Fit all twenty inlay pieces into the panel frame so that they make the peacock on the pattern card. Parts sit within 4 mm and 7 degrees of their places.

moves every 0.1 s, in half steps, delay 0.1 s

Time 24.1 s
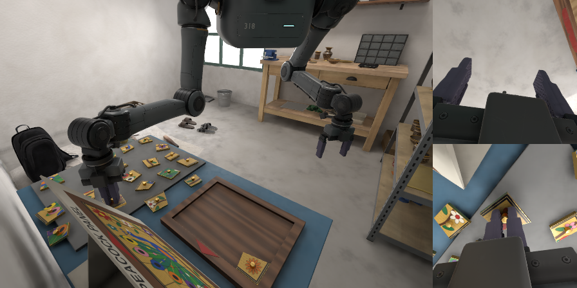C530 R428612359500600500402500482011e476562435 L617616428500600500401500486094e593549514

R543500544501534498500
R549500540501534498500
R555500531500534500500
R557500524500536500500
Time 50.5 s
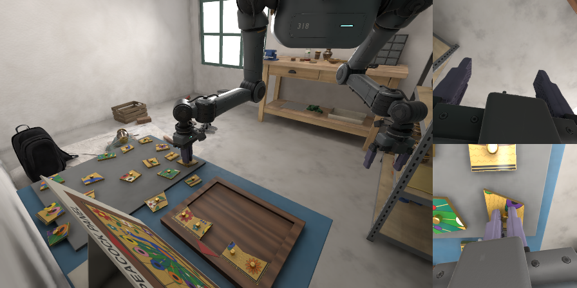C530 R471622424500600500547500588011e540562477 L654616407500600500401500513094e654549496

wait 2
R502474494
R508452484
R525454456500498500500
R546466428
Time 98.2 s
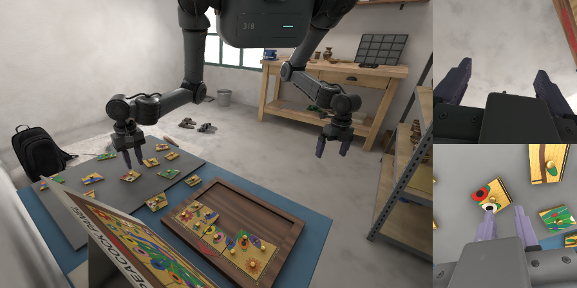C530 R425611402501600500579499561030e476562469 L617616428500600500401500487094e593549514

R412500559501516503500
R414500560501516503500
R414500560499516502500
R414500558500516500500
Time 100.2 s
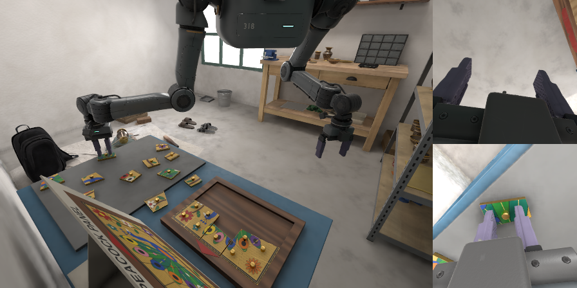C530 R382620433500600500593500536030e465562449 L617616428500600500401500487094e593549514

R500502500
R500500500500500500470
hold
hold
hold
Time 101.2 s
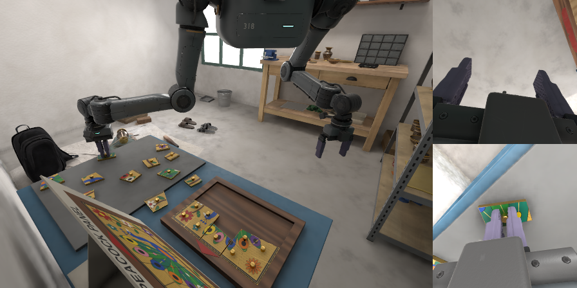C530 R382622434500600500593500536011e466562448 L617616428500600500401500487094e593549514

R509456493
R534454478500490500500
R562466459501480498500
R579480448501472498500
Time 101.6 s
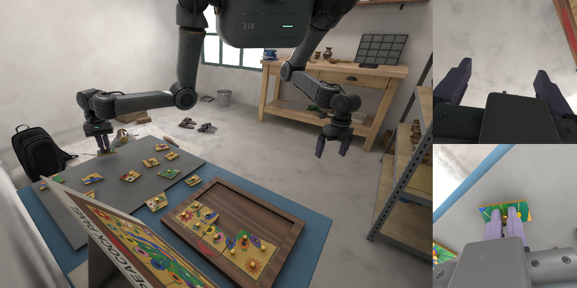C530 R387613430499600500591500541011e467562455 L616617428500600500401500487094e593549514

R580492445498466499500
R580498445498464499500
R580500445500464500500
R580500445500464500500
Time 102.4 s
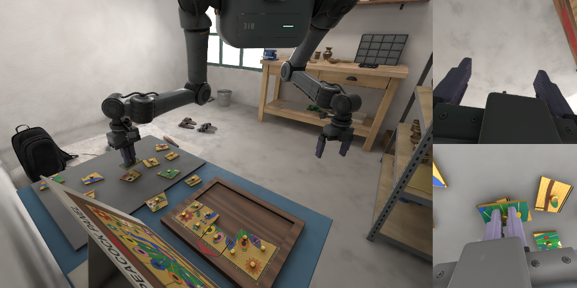C530 R423612405500600500558500582011e480562468 L617616428500600500401500487094e593549514

R580500445500462500500
R578500446498464499500
R579500444499464497500
R581498443501464498500
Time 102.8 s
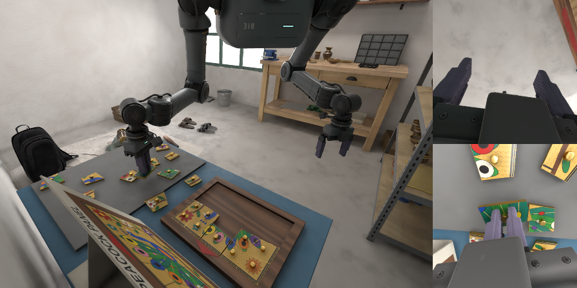C530 R441612393500600500533500595011e478561471 L617616428500600500401500487094e593549514

R580498445500464500500
R580500446498464499500
R580500445499464497500
R581498443500464500500
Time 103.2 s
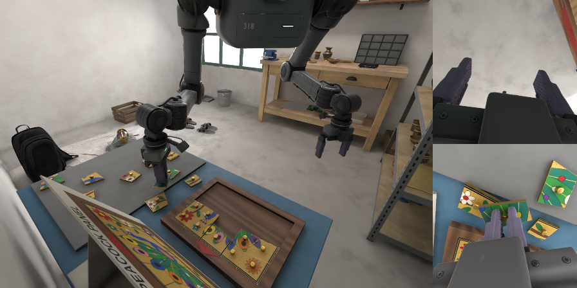C530 R459612380500600500505500600011e474562467 L617617428500600500401500487094e593549514

R579498442500464500500
R578500446501464498500
R580500445499462497500
R580498445498462499500
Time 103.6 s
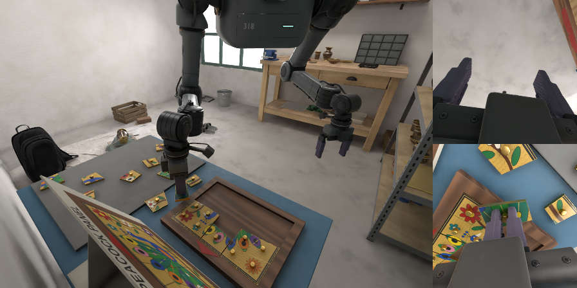C530 R477612367500600501477499597011e473563457 L617616428500600500401500487094e593549514

R580498445500464500500
R580500445500464500500
R580500445498464499500
R576504450499464497500
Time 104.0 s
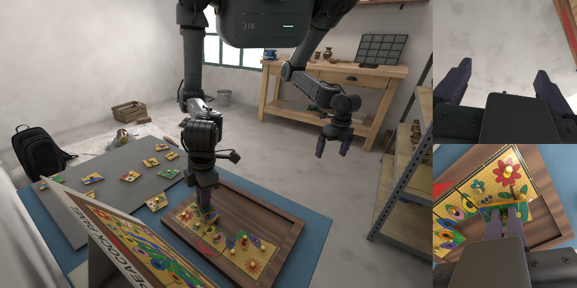C530 R495612355499600500450499586011e477564443 L617616428500600500401500487094e593549514

R568508455501466498500
R551512466500470500500
R532516478498476499500
R514512490
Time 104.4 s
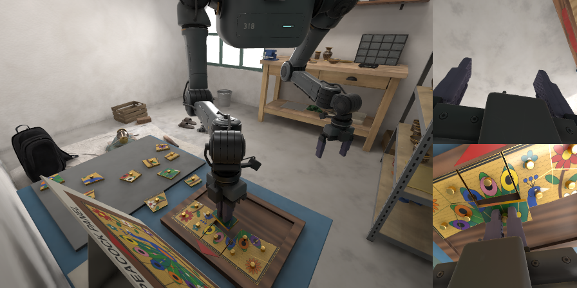C530 R508614345500600500430499571011e484562432 L617616428500600500401500487094e593549514

R503504499500498500500
hold
hold
R498508499500498500500
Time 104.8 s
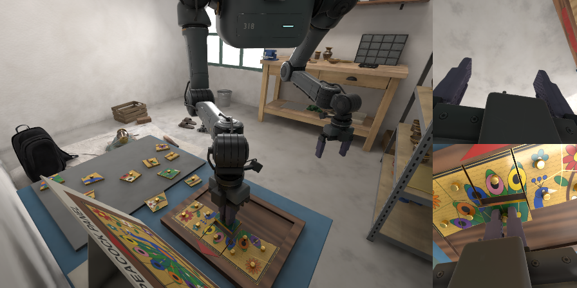C530 R509615345500600500428500569011e486562431 L617616428500600500401500487094e593549514

R497516501
R499520502
R500520500
R499516497
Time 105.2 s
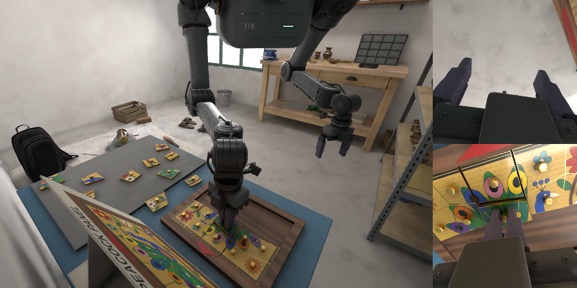C530 R509619345500600500427500569011e486562432 L617616428500600500401500487094e593549514

R498512495498500499518
R497508497
hold
hold
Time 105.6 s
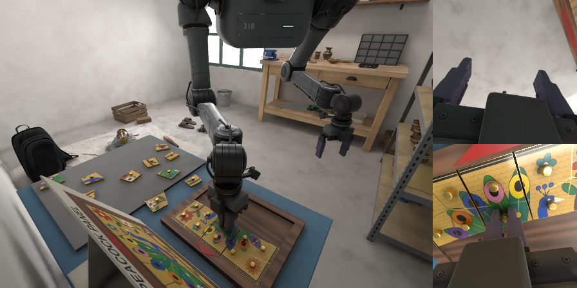C530 R508621344500600500427501569011e487562432 L617616428500600500401500487094e593549514

hold
hold
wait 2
R497478501
R490458505500502500500
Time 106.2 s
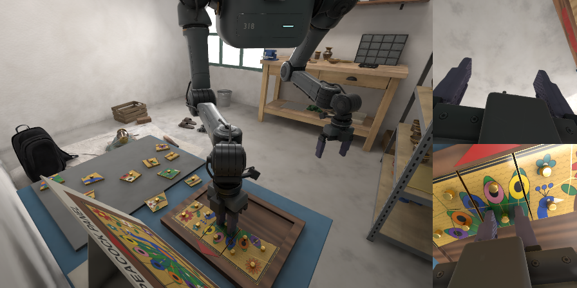C530 R508621344500600499427501569029e487562432 L617616428500600500401500487094e593549514

R463456520502510501500
R435464536502518501500
R419478545500526500500
R419490547500532500500
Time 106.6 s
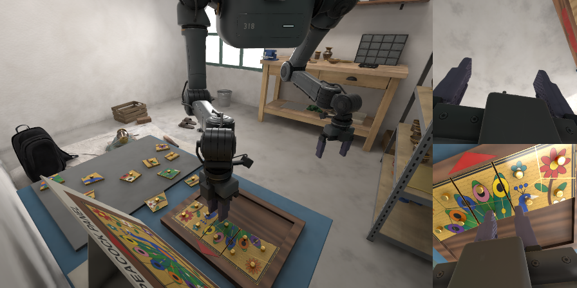C530 R500612349500600500433500574029e481563436 L617616428500600500401500487094e593549514

R417498546500534500500
R417500546502534501500
R415500545502534501500
R414500543500534500500
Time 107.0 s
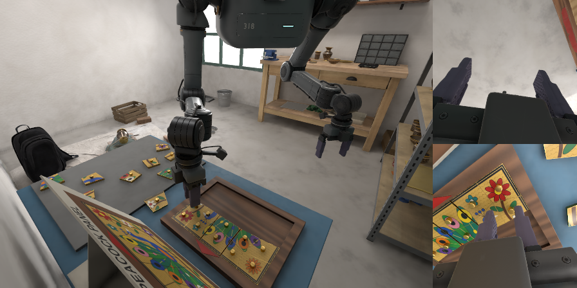C530 R482611359500600500454500589029e476564448 L617616428500600500401500487094e593549514

R412502542500534500500
R411502539502534501500
R411500533502534501500
R409500526499534502500
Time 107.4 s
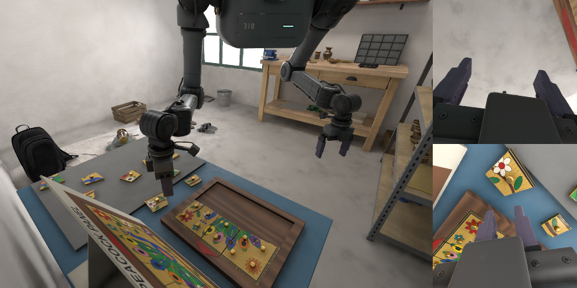C530 R462611369501600500479500598029e475564456 L617616428500600500401500487094e592549514

R407500521499534502500
R405500514502534501500
R402500504502534501500
R403500498499534502500
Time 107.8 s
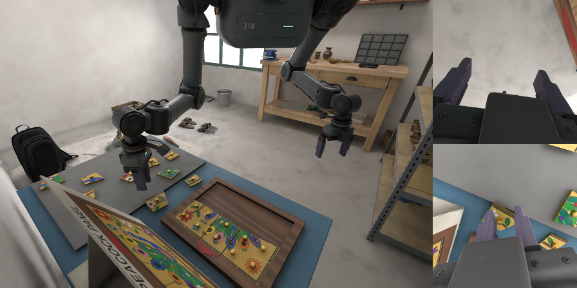C530 R442611374501600500505500600029e474564455 L617616428500600500401500487094e593549514

R403498496499534502500
R404500494500534500500
R403500492500534500500
R405498490501534503500
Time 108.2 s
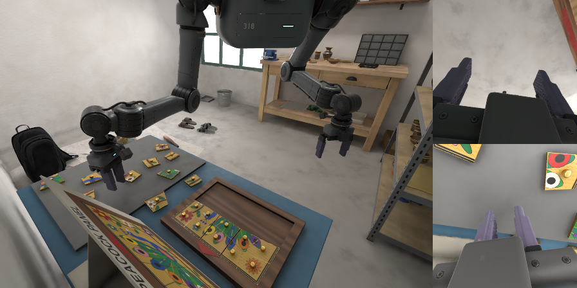C530 R420611374501600500531500595029e469563445 L617616428500600500401500487094e593549514

R410500490501534503500
R418502491500534500500
R439504492500528500500
R459506495499520502500
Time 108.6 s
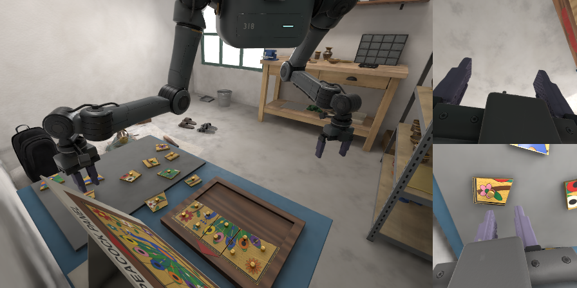C530 R400611372501600500555499583029e460559434 L617616428500600500401500487094e592549514

R481506499499512502500
hold
hold
hold
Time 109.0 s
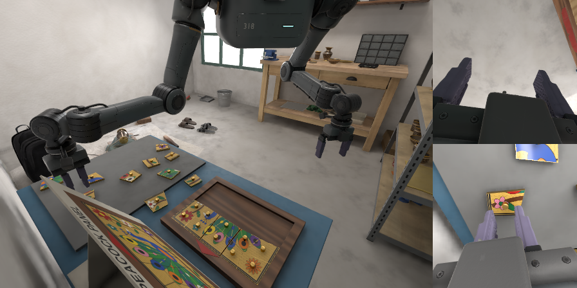C530 R394612371500600500564500577029e458558430 L617616428500600500401500487094e593549514

R500512500
R500524500
R503532499
R500536500
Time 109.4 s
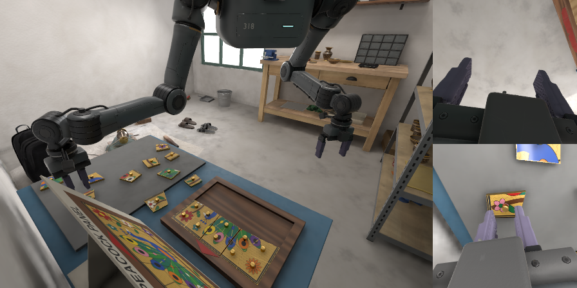C530 R394615371500600500563500577029e459558429 L617617428500600500401500487094e593549514

R500530500
R500518500
R500510500
hold
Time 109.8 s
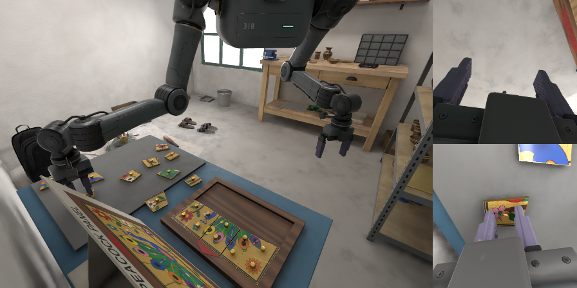C530 R394621371500600500563500577029e461558427 L617616428500600500401500487094e593549514

hold
R500498500500500500471
hold
hold
hold
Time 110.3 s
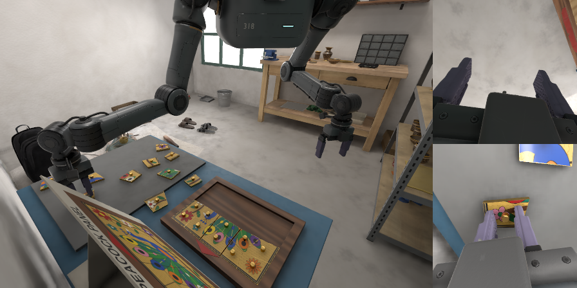C530 R394621371500600500563500577027e461558426 L617616428500600500401500487094e593549514

hold
hold
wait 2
R504478501
R516456502500498500500
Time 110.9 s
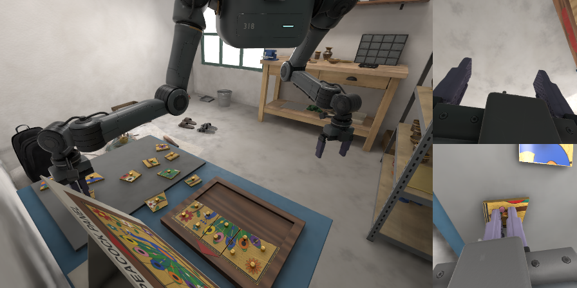C530 R394621371500600500563500577011e461558426 L617616428500600500401500487094e593549514

R547454505500490500500
R582466509501482498500
R601482510501476498500
R605494509501470498500
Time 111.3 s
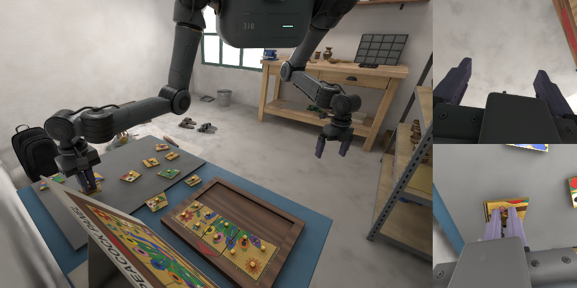C530 R404612372500600500557500582011e463561436 L617617428500600500401500487094e593549514

R603498509500466500500
R604500507500466500500
R606502503501466498500
R604500500501466498500
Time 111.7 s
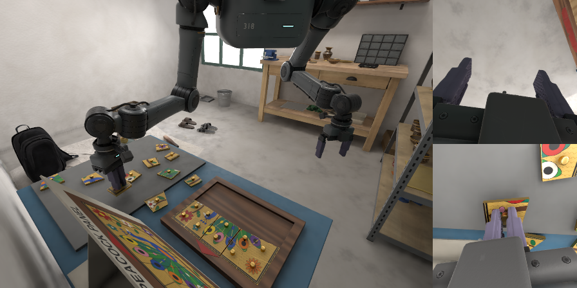C530 R428611374499600500536500593011e470563449 L617616428500600500401500487094e593549514

R604500496500466500500
R603500493500466500500
R603500487501466498500
R602500483501466498500
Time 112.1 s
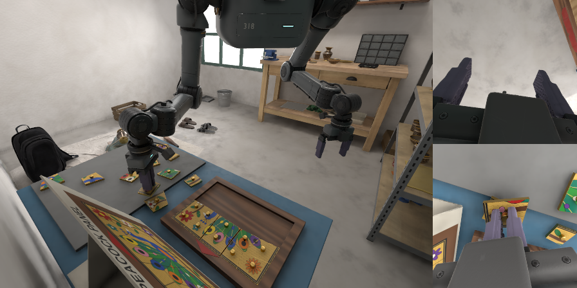C530 R451612373499600500510500600011e472563457 L617616428500600500401500487094e593549514

R601498480498466499500
R600498478498466499500
R601500476501466498500
R602500474501466498500
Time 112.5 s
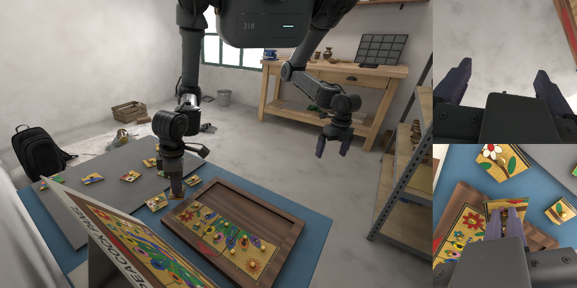C530 R474611369500600500483500599011e472563456 L617616428500600500401500487094e593549514

R600498471500466500500
R600500473500466500500
R600500473499466497500
R602498472499466497500
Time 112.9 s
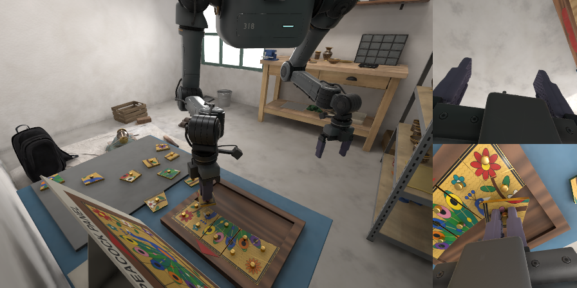C530 R496612363499600500458499591011e474564448 L617616428500600500401500487094e593549514

R602498474500466500500
R600498473500466500500
R600500473501466498500
R602500474501466498500
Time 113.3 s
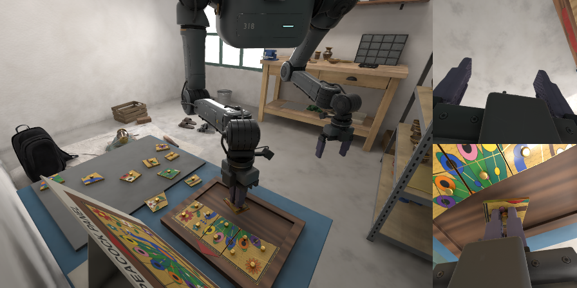C530 R519612356499600500436499577011e482563437 L617616428500600500401500487094e593549514

R597502474498466499500
R588506475498468499500
R564512483501472498500
R542516490501480498500
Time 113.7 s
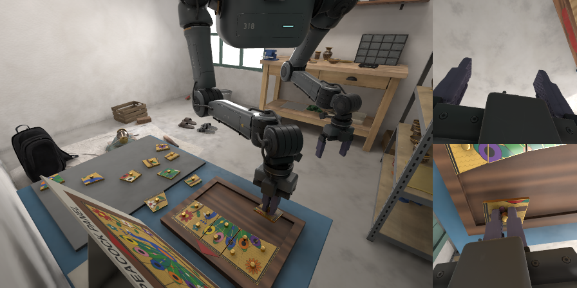C530 R540613350499600500418500557011e494560427 L617616428500600500401500487094e593549514

R518512496500490500500
hold
R498500499
hold
